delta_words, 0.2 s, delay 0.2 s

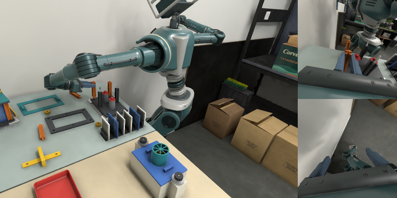R 263 396 1575, 0 100 0, 98 0 -22, 110. L -261 499 982, 77 26 58, 60 0 -80, 17. Base. Camera 613, 5 49 87, 99 -11 0

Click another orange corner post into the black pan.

L right 1 down 2 near 2 ccw 2 close 17
